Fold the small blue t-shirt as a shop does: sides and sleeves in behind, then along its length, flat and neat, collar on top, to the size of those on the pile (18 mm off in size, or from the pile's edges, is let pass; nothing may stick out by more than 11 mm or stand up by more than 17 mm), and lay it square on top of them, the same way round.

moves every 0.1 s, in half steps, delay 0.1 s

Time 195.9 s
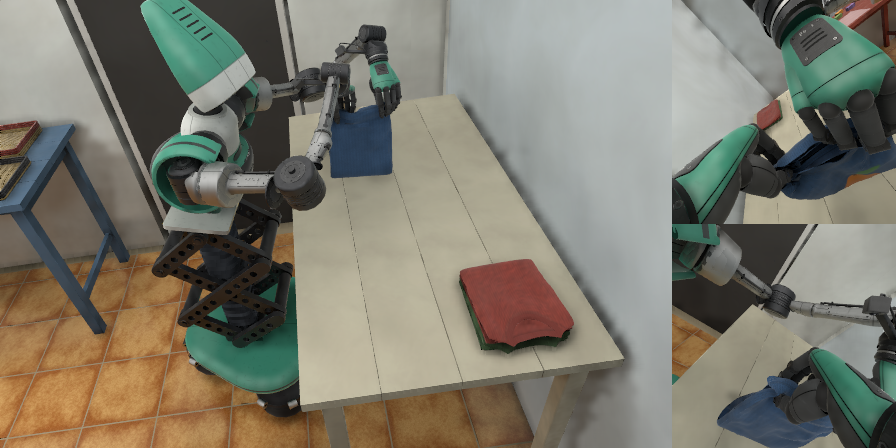C540 R481672569500600507501493600004t516539623i523557626m504557625r487553623l472552609e463655466 L513672573502599489480511597000t514459623i516443626m503446625r488451621l473450609e459679641

R501494502e514520506 L502494499e523520493
Re515524508 Le525524492
Re515524508 Le525524492
Re514524506 L498498501e525524492
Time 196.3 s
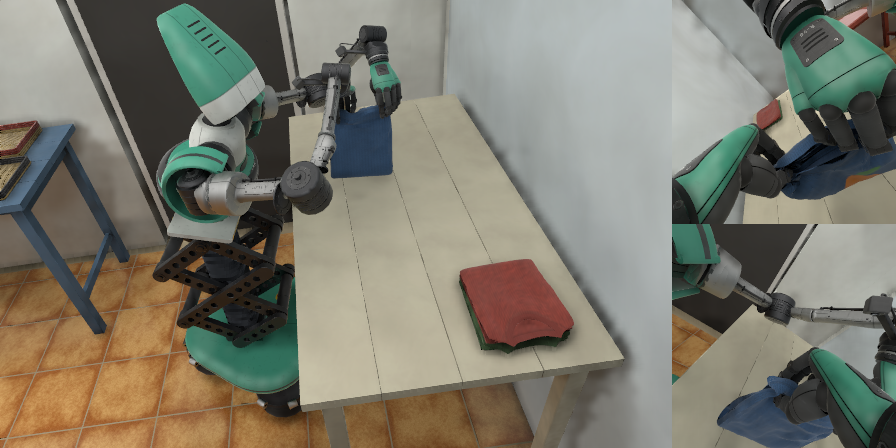C540 R481672570500600507501493600004t516539623i523557626m504557625r487553623l472552609e465659467 L513672573502599489481511597000t514459623i516443626m503446625r488451621l473450609e462682640

R499498498e514524506 Le523522493
Re513522507 L500500500e521518494
R498500501e510516505 Le517514495
Re506508505
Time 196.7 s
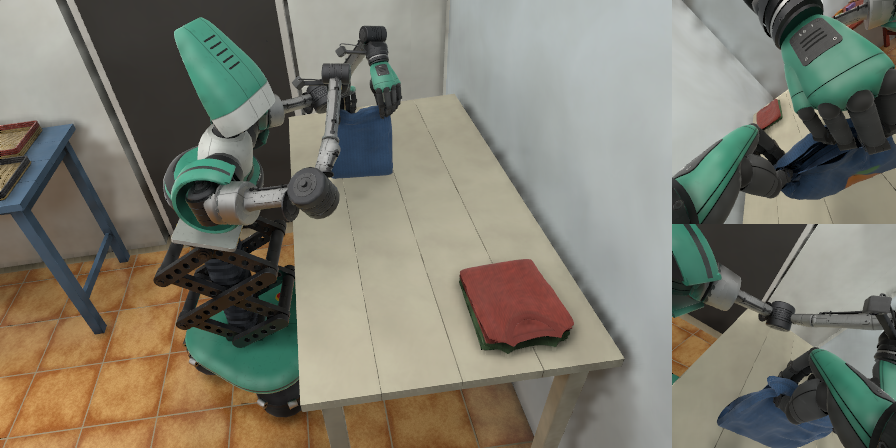C540 R481672569500600507501493600004t516539623i523557626m504557625r487553623l472552609e468664469 L513672573502599489480511597000t514459623i516443626m503446625r488451621l473450609e467687639

hold
hold
hold
hold
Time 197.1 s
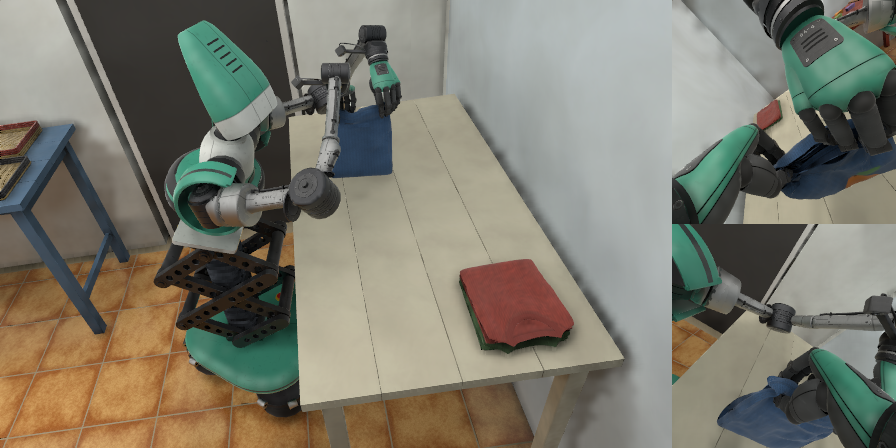C540 R481672570500600507501493600004t516539623i523557626m504557625r487553623l472552609e469665469 L513672573502599489481511597000t514459623i516443626m503446625r488451621l473450609e468688638

hold
hold
hold
B500500499
B500500489
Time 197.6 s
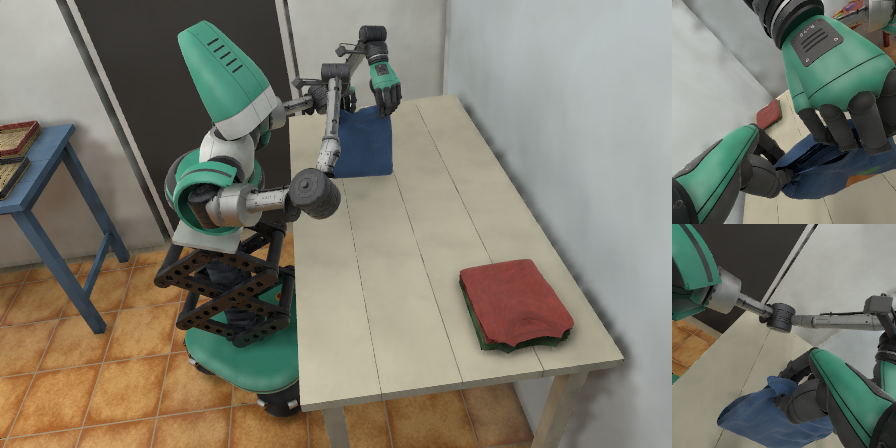C540 R481672570500600507501493600004t516539623i523557626m504557625r487553623l472552609e469665469 L513672573502599489481511597000t514459623i516443626m503446625r488451621l473450609e468688638

B500500472
B500500454
B500500443
B500500439
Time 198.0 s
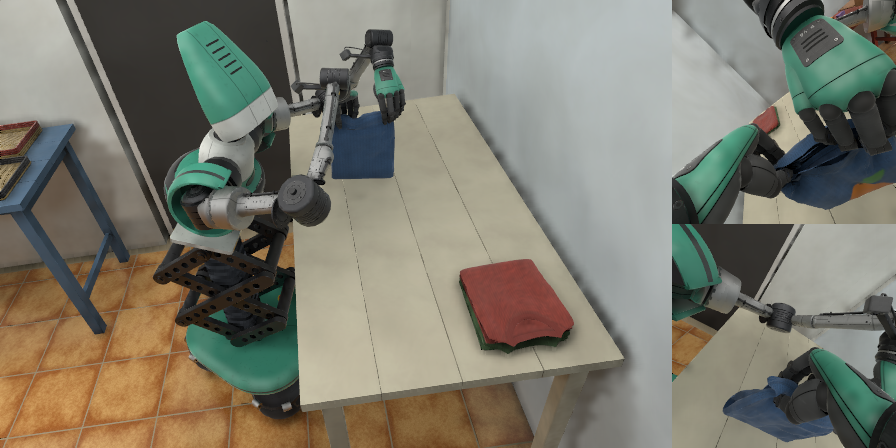C540 R483672560501600507510493599004t516539623i523557626m504557625r487553623l472552609e463665463 L515672561501599489490511599000t514459623i516443626m503446625r488451621l473450609e474688632

B500500443
B500500455
B500500472
B501498490
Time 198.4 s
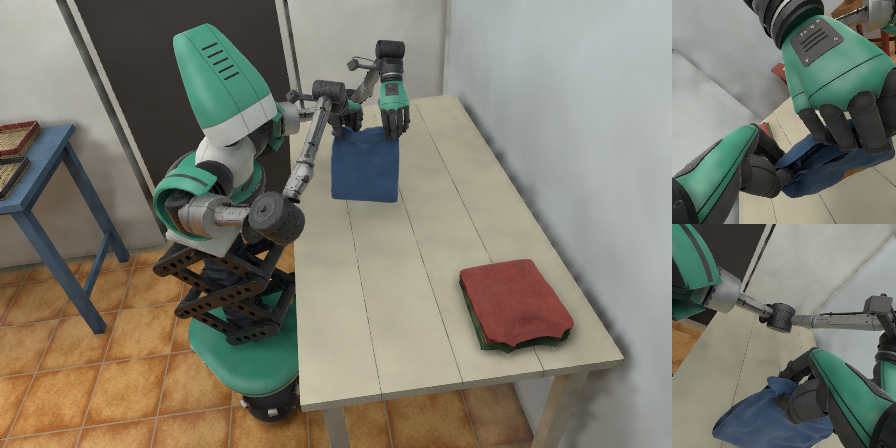C540 R484672544502600507525493596004t515539623i523557626m504557625r487553623l472552609e447665450 L515672539499599489505511599000t514459623i516443626m503446625r488451621l473450609e488688614

B505491499
B511481502
B517470500
L502502487 B523460500
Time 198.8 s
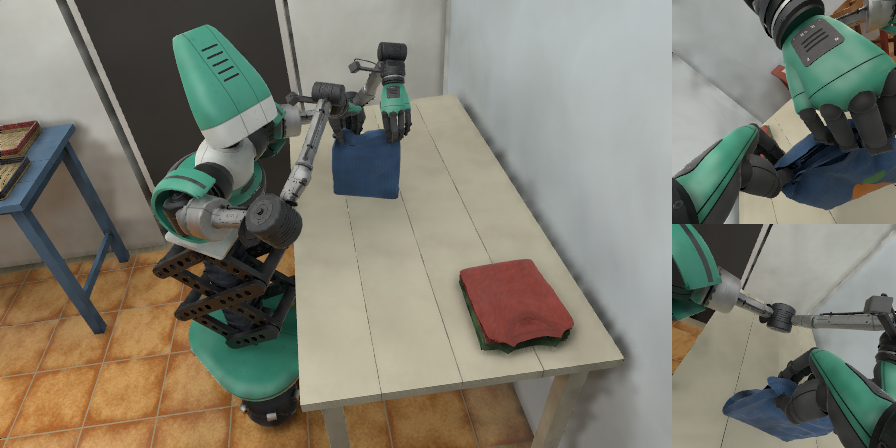C540 R485672540502600506525494597004t515539623i523557626m504557625r487553623l472552609e448665446 L517672535499599489505512599000t514459623i516443626m503446625r488451621l473450609e489688610

B527452500
B530446500
B532443500
R499498498 B533441500
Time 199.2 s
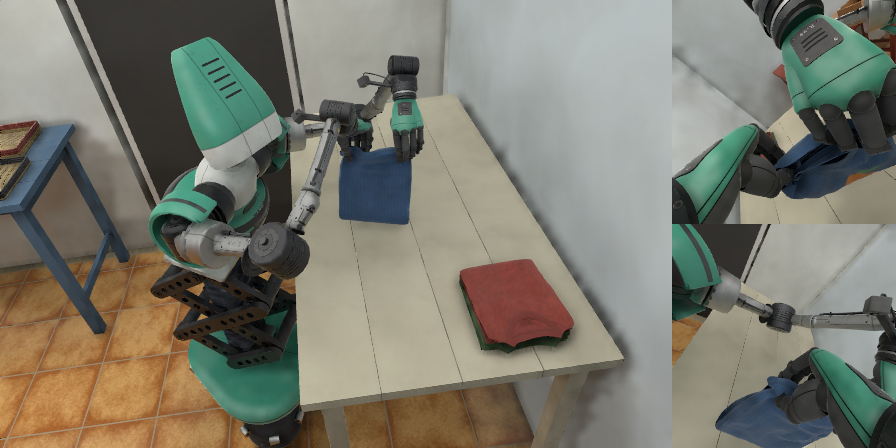C540 R490672515502600507526493596004t515539623i523557626m504557625r487553623l472552609e453665424 L522672510499599489505511599000t514459623i516443626m503446625r488451621l473450609e494688589

B533442500
B531445500
B529450500
B525456500
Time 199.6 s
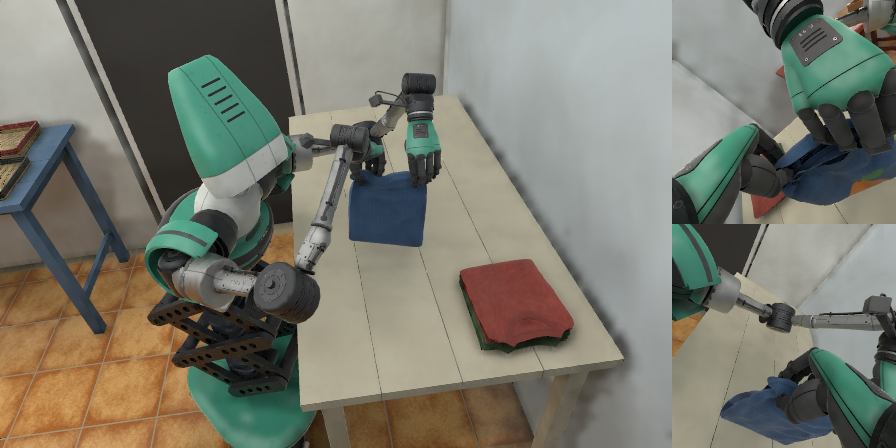C540 R496672488502600507525493596004t515539623i523557626m504557625r487553623l472552609e459665397 L528672483499599489505511599000t514459623i516443626m503446625r488451621l473450609e500688561

B520465500
B514475500
B508486500
hold
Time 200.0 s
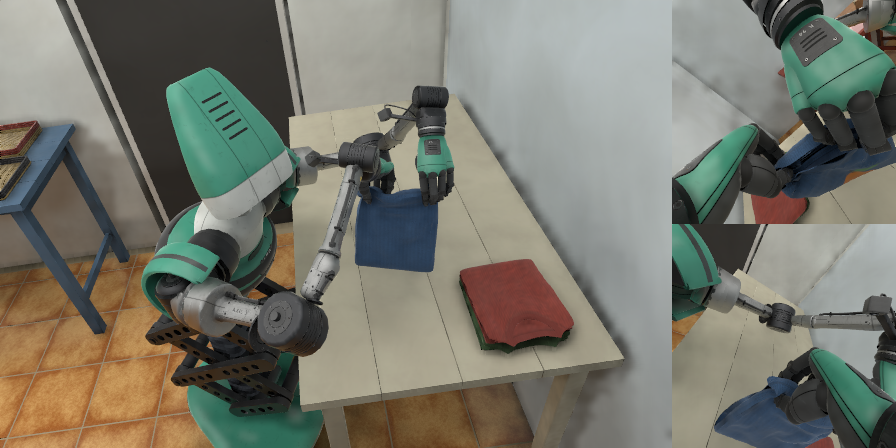C540 R500672472502600507526493596004t515539623i523557626m504557625r487553623l472552609e463665380 L531672467499599490505510599000t514459623i516443626m503446625r488451621l473450609e504688544

hold
B500499500
B501497500
B502496500
